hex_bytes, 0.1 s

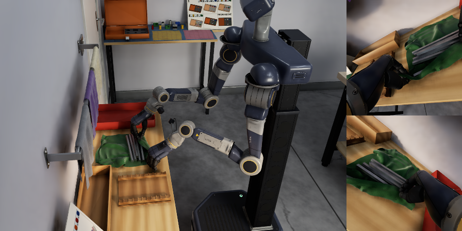R -154 1030 1401, -1 99 -15, -96 -5 -29, 0, tips 15 40 125, 21 52 126, 4 52 126, -13 48 122, -28 53 109. L -73 1041 1215, -17 98 10, 92 12 36, 0, tips 15 -37 124, 21 -51 126, 4 -54 125, -12 -50 122, -28 -53 109. Base. Camera 1057, 1 54 84, 100 -1 0

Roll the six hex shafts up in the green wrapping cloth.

800800800800800800FFF8008118048008008007FF7F3804800800800800800800800800800800800800FFF800800800800800800800815801800800800800800800800800800
